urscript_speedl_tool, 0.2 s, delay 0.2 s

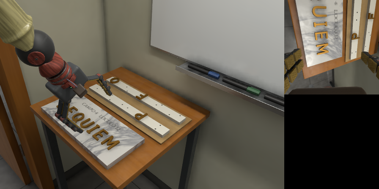R -136 476 605, 35 88 31, 61 -47 64, 131. Camera 633, 1 56 83, 100 -2 0

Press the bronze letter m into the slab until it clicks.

speedl(in_tool([0.002, 0.001, -0.007, 0.00, 0.00, 0.00]), a=5)
rq_move(0)
